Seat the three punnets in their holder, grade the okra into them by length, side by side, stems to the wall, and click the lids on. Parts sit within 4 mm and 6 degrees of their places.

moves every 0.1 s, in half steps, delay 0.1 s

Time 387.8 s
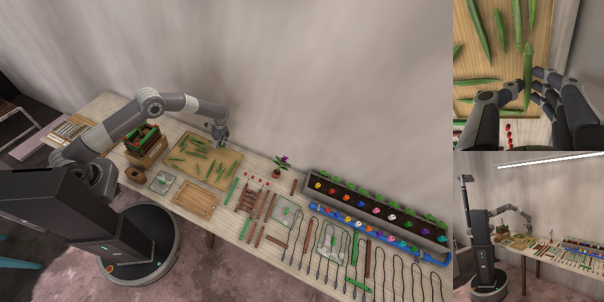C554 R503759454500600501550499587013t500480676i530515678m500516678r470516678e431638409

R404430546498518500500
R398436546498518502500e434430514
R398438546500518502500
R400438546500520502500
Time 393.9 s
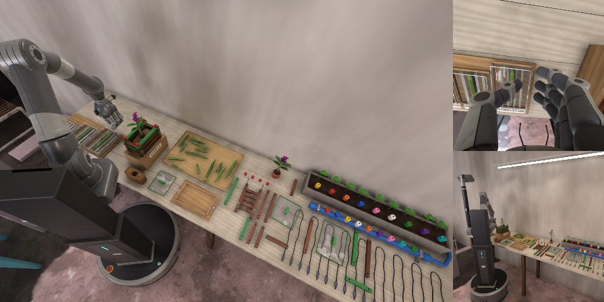C554 R340745476500600500593500463025t500475676i530523678m500523678r470523678e340602411

R606446548500490498500
R610448544500488500500
R616452534500488500500
R620456526500488500500
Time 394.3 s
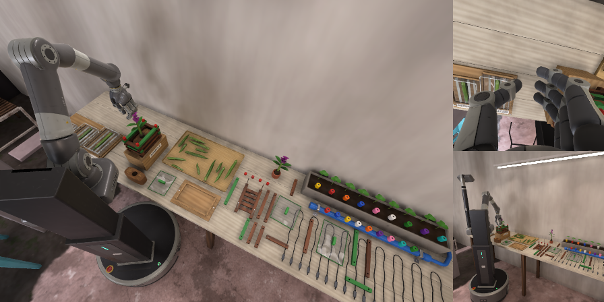C554 R363733487500600500596500471025t500475676i530523678m500523678r470523678e351601412

R622464516500486500500
R624470506500486500500
R626480492500486500500
R626488480500484498500
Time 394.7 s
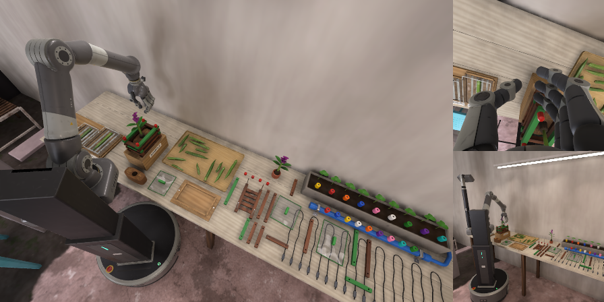C554 R394724491499600500598501483025t500475676i530523678m500523678r470523678e366601414

R622498466500484498500
R618508452500484500500
R612518438500484500500
R606526428500484500500
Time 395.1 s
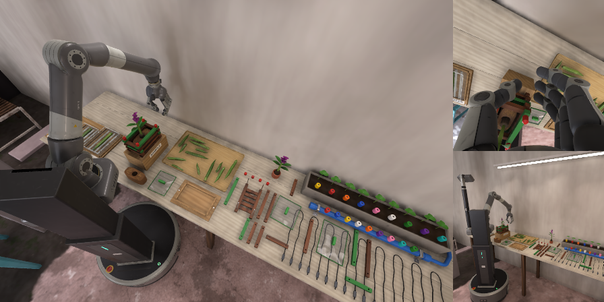C554 R421724483500600500600500495025t500475676i530524678m500523678r470523678e378602412

R596532420500486498500
R588538416500488498500
R580544410500488500500e556502476
R576548406500488500500
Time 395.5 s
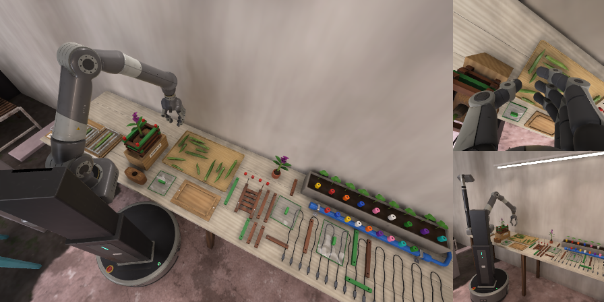C554 R442732465500600500600500506025t500475676i530524678m500523678r470523678e390603408

R572550404500488500500
R564552402500488498500
R560554400500490498500
R558556398500490500500
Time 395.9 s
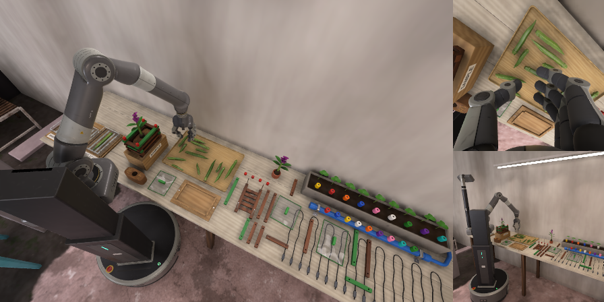C554 R458744444500600500599500516025t500475676i530524678m500523678r470523678e403605403

R556558398500490500500
R552558400500490498500
R546556410500490498500
R540552426500492500500
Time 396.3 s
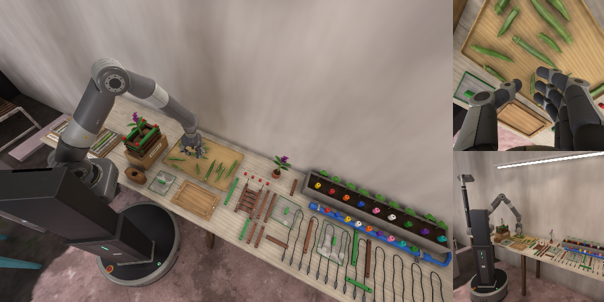C554 R469755424500600500597500522025t500475676i530524678m500523678r470523678e413609398

R526546454
R510538480
R502522496500500498500
hold
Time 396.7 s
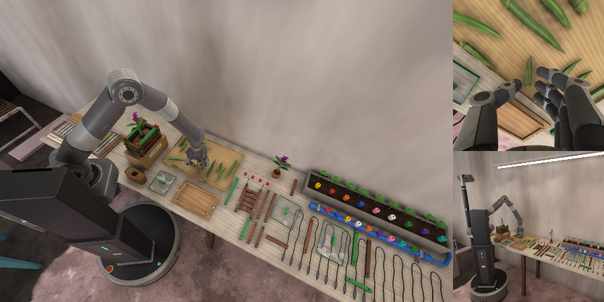C554 R475767413499600500597501526025t500475676i530524678m500523678r470523678e423615395

hold
hold
R498512502
R498526502
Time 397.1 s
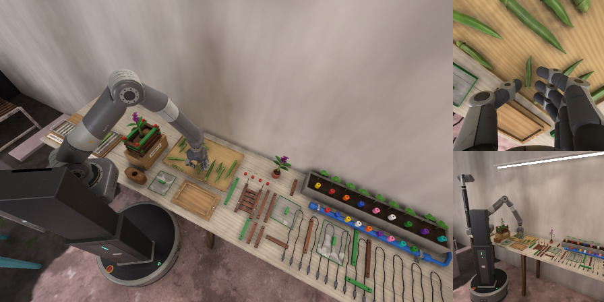C554 R475767413500600500597500526025t500475676i530524678m500523678r470523678e423615395

R500538500500502500500
R500542500
R498536500
R500524500
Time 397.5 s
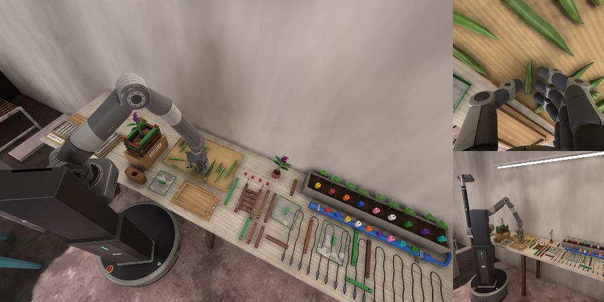C554 R475776413500600500597500525025t500475676i530524678m500523678r470523678e428622397

hold
R500506500t500504500i500496500m500496500r500496500
Ri500495500m500495500r500495500
hold
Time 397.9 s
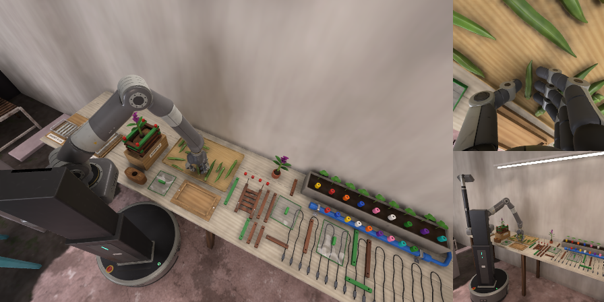C554 R475777413500600500597500525023t500475676i530522678m500521678r470521678e428622397

Rt500505500i500495500m500495500r500495500
Ri500495500m500495500r500495500
Rt500505500i500495500m500495500r500495500
Rt500505500i500495500m500495500r500495500
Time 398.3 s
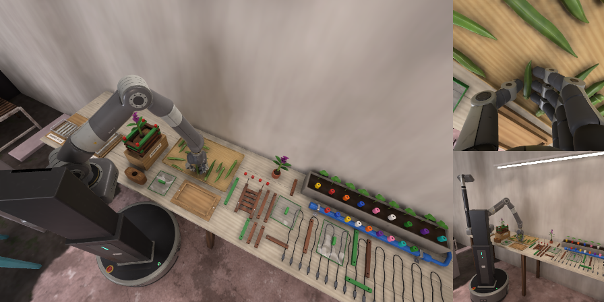C554 R475777413499600500597501525015t500477676i530516678m500515678r470515678e428622397

Rt500505500i500495500m500495500r500495500
Rt500506500i500495500m500495500r500495500
Rt500501500i500495500m500500499r500495500
Rt500504498i500499499m500499499r500499499
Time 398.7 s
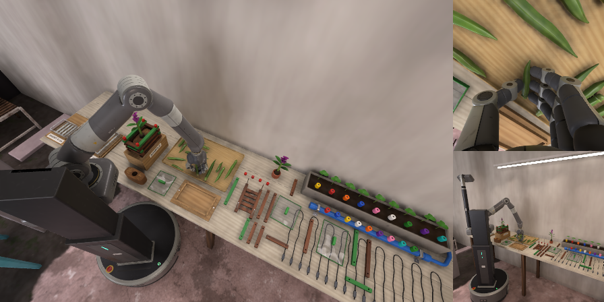C554 R475777413499600500597501525010t500478677i530511678m500511679r470511679e428622397

Rt500507498i500499499m500498499r500499499
Rt500509497m500497499r500499499
Rr500498499
Ri500498499
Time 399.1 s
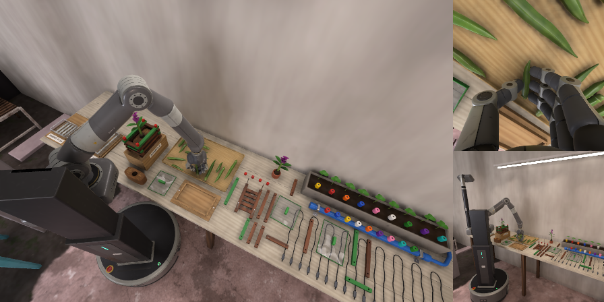C554 R475777413499600500597501525009t500478676i530511678m500511678r470510678e428622397

Rt500507498m500497499
hold
R502504500
R502488500
R502464502
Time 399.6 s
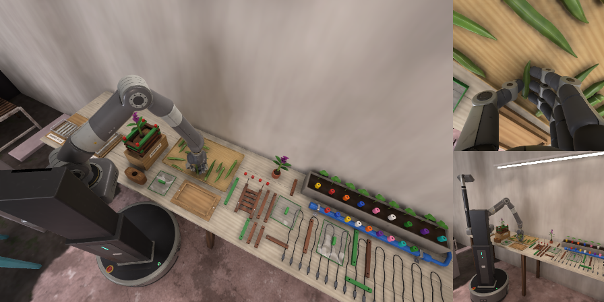C554 R475777413499600500597501525009t500479676i530511678m500511678r470511678e428622397

R496432514
R490416534500498500500
R480434574500496500500
R472462608498492500500
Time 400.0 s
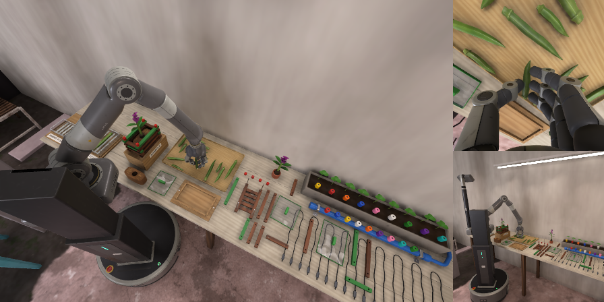C554 R473761422500600501596499527009t500479676i530511678m500511678r470511678e418613398

R462480622498490500500
R454486622500490500500
R448486618500488500500
R442486618500484500500e466510542
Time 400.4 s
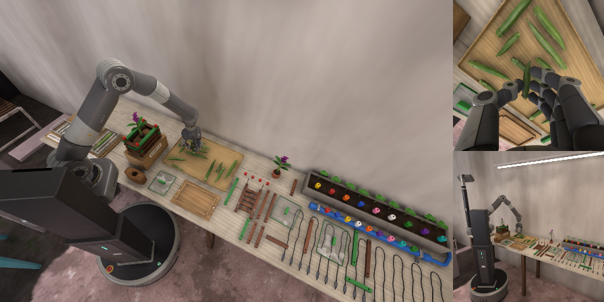C554 R464757445500600500594500533009t500479676i530511678m500511678r470511678e411614407

R434488614502482500500e466510536
R428490606502480500500
R418490598500476500500
R412492594500474500500
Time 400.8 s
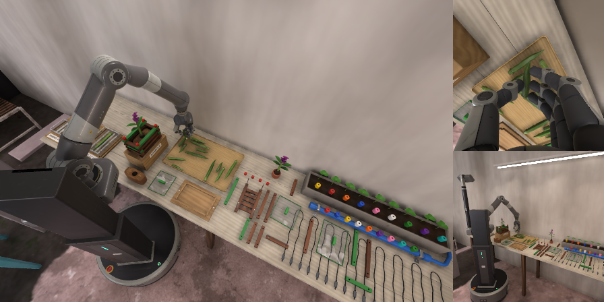C554 R449755469500600500588500547009t500479676i530511678m500511678r470511678e402616417

R404494586502472500500
R398494578502470500500
R390494568500468500500
R384496560500466500500
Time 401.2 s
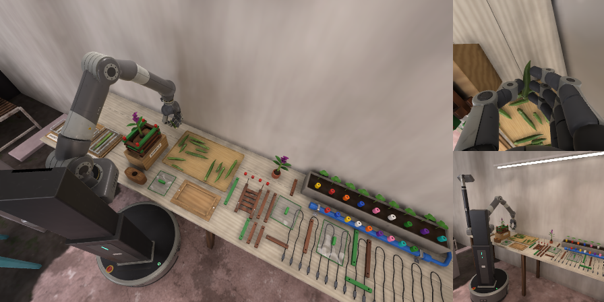C554 R423753489500600500574500568009t500479676i530511678m500511678r470511678e389617425

R382498550500464502500
R378500542500462502500
R376502532502462500500
R372502526502460500500
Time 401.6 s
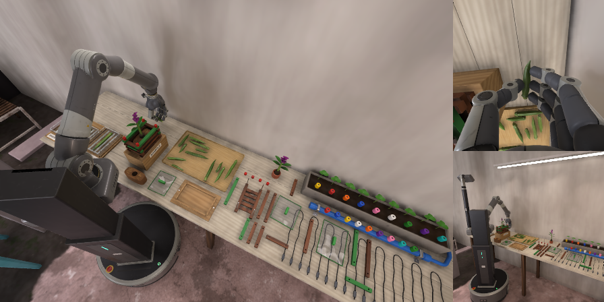C554 R400753498500600500555500584009t500479676i530511678m500511678r470511678e381617428

R372500518500460500500
R372504512500460500500
R370506504500460502500
R370506500500460502500t500506498m500496498r500497498
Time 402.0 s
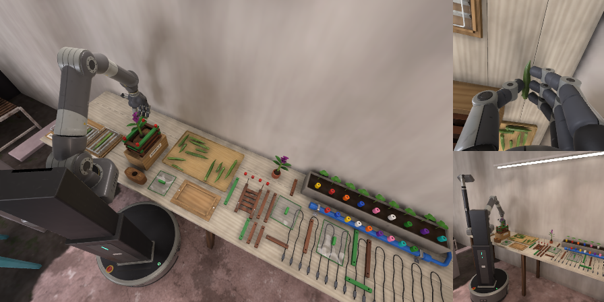C554 R371754501500600500526500597009t500479676i530511678m500511678r470511678e369617429

R372504496500460500500
R372506490500460500500
R370508486500460500500
R372508482500460500500e454508504
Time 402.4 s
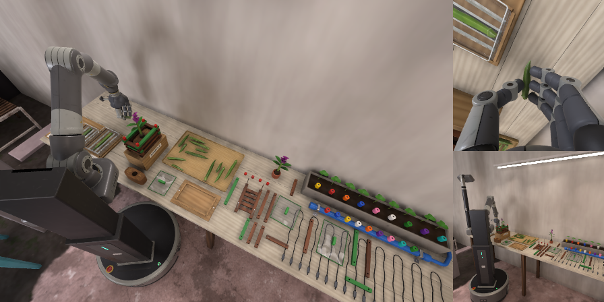C554 R342755499500600500495500600009t500479676i530511678m500511678r470511677e357617430

R372506482500460500500
R374506482500460502500
R372508482500460502500
R370508482500458500500
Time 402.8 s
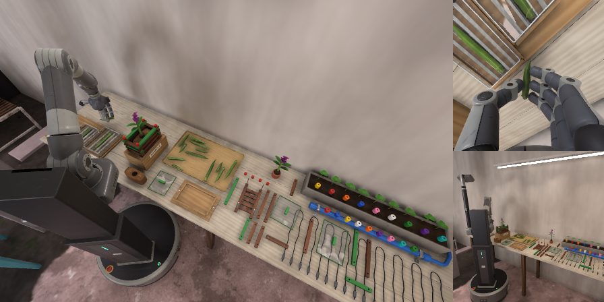C554 R314757495500600500464500593009t500479676i530511678m500511678r470511677e346619430

R372508482500458500500
R372508482500460502500
R374508482500460502500
R372508482502460500500
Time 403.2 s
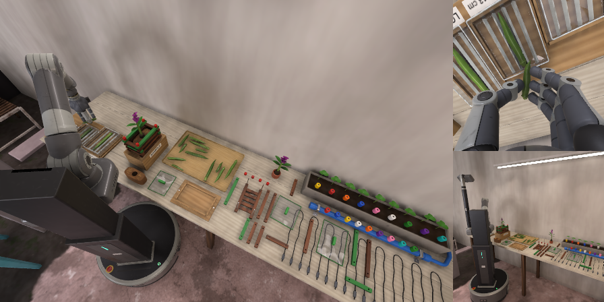C554 R285758491500600500437500577009t500479676i530511678m500511678r470511677e333625431

R372508482502460500500
R372508482500460500500
R378512484500462502500
R388520484502464502500
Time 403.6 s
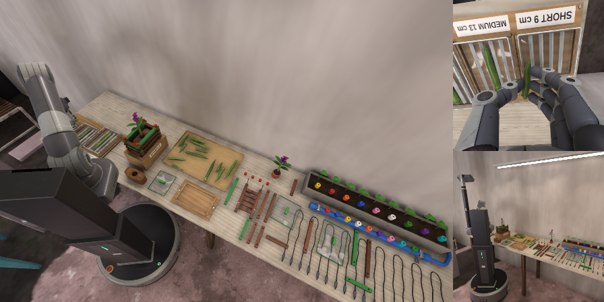C554 R257760486500600500416501554009t500479676i530511678m500511678r470511677e318635430

R426538488502476502500
R466552496500490502500
R494548502
R502532502500500500500
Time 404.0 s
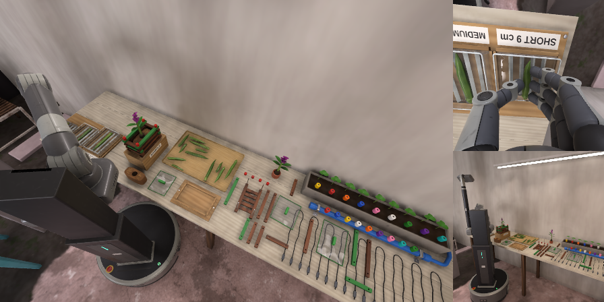C554 R243769484500600499409500541009t500479676i530511678m500511678r470511677e308648430

R502514500502500500500
hold
hold
hold
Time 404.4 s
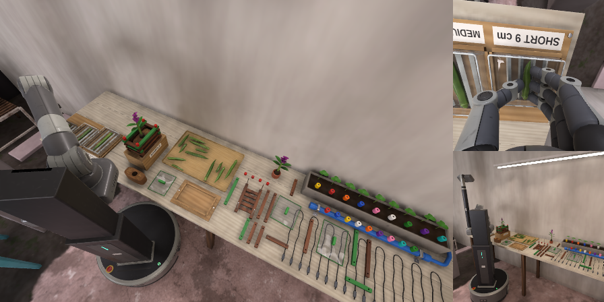C554 R243772484500600500409500541009t500479676i530511678m500511678r470511677e307651431

R500500500i500497499m500495499r500498500
hold
R502500500500498500500
R504500500t500503499i500499499m500498499r500498499
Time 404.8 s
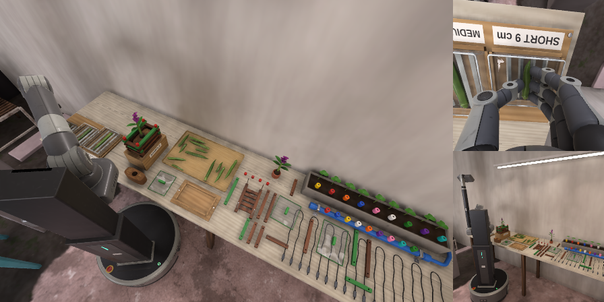C554 R243772484500600500409500540008t500479676i530511678m500511678r470511678e307651431

Rt500501500i500501500m500500499r500500499
Rt500498500i500502500m500502500r500502500
Rt500497500i500503500m500503500r500503500
Rt500496500i500504500m500504500r500504500
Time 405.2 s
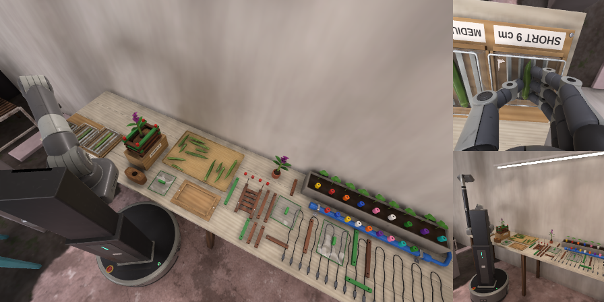C554 R243772484500600500408500540012t500478676i530513678m500513678r470513678e308650431

Rt500495500i500509500m500508500r500508500
Rt500499500
Rt500501500m500505500r500505500
hold
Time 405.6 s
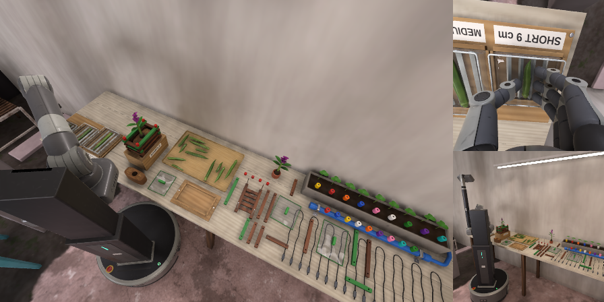C554 R243773484500600500408500540022t500475676i530521678m500520678r470520678e308650431

hold
R500488500r500501500
R500470500
R514450500500502500500t500498500i500503500m500503500r500503500
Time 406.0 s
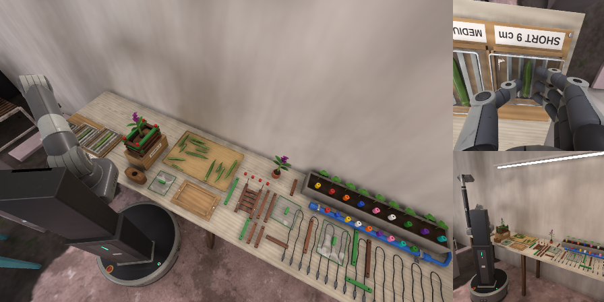C554 R243769484500600500408500540022t500476676i530521678m500521678r470521678e308648430

R540436502500506500500r500503500
R574438506500512500500m500503500
R606452506498518500500
R622464506498520500500
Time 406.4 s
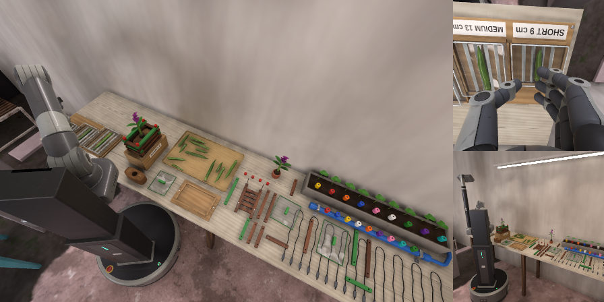C554 R258757485500600501412499548027t500474676i530524678m500524678r470524678e319633429

R626468508498522500500e578438498
R626468508498522498500e576446494
R624468508498520498500
R624468508500520500500
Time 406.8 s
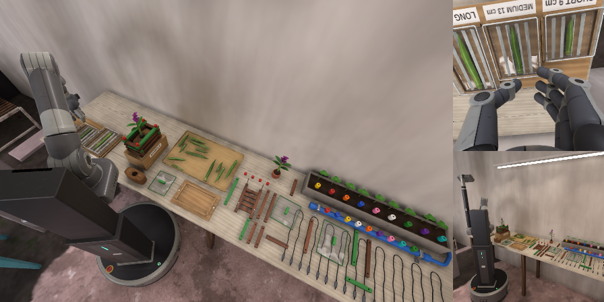C554 R283751487500600500420500560027t500474676i530524678m500524678r470524678e332622428

R626468508500522500500
R626468508498522498500
R624468510498520498500
R624468510498520498500
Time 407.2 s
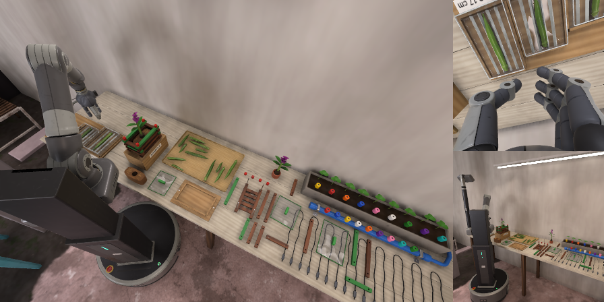C554 R314743490500600501432499574027t500474676i530524678m500524678r470524678e350610423

R626468508498522500500
R626468508500522500500
R624468508500520498500
R624468508498520498500
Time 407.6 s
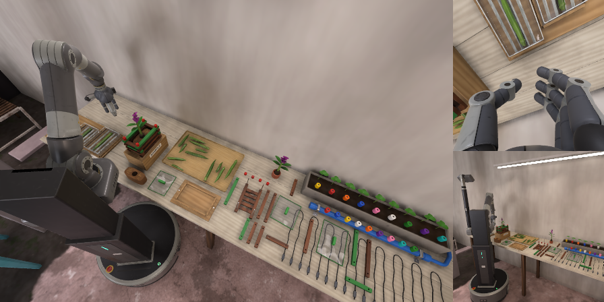C554 R339736492500600501444499583027t500474676i530524678m500524678r470524678e359605419

R626468508498520500500
R626468508500520500500
R626470504500522500500
R624472502500522498500
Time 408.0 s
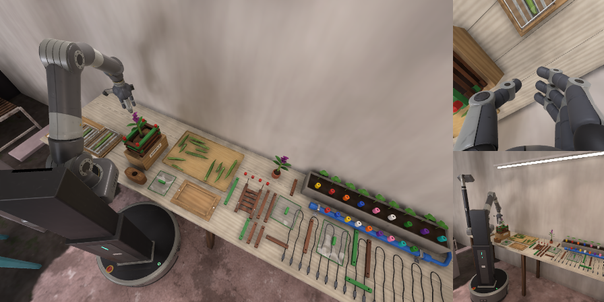C554 R366729493499600500457499590027t500474676i530524678m500524678r470524678e370602414

R626474502500522498500
R628478496498522500500
R628482490500522500500
R626486484500522498500
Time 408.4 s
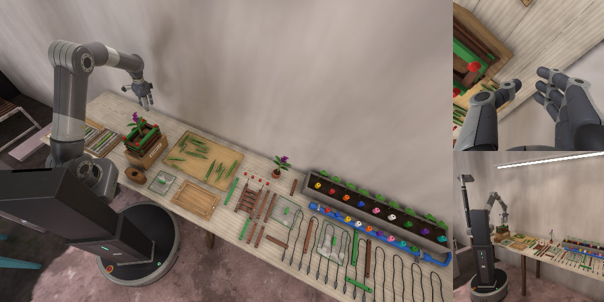C554 R395724493499600500473500596027t500474676i530524678m500525678r470524678e379602412

R624490476500522498500
R624498466500524500500
R620510454500524500500
R610522440500522500500
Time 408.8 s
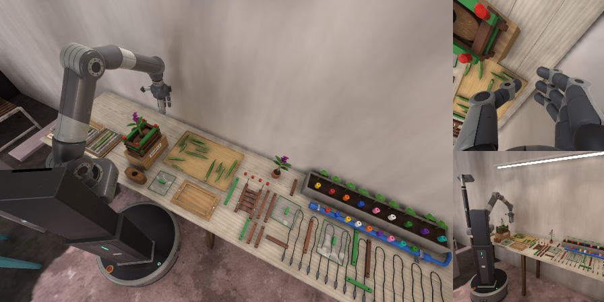C554 R426723486500600500493500600027t500474676i530524678m500525678r470524678e391603409

R592536426500518498500
R572548412500516498500
R548560402500514500500e532494470
R526568398500510500500
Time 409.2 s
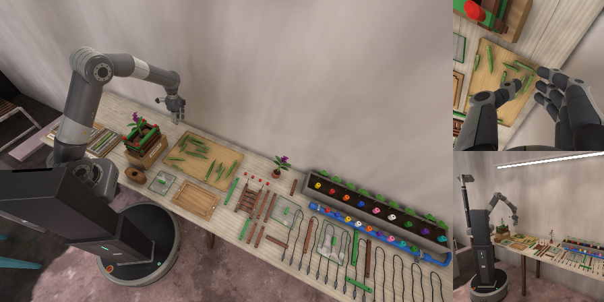C554 R442732470500600500505500600027t500474676i530524678m500525678r470524678e396604406

R506574396500506498500
R490576398
R478576400
R474576408
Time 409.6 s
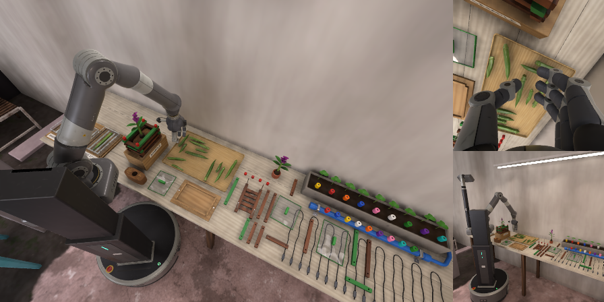C554 R442751444500600500509500600027t500474676i530524678m500525678r470524678e403603399

R472572420
R476562442
R488546472
R496530492
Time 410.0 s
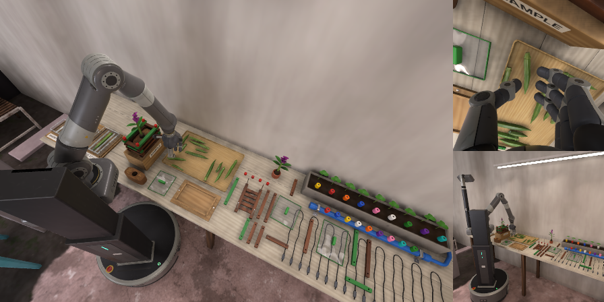C554 R437765432500600500509500600028t500474676i530524678m500525678r470524678e408606400

R500512500
R500502500
hold
hold
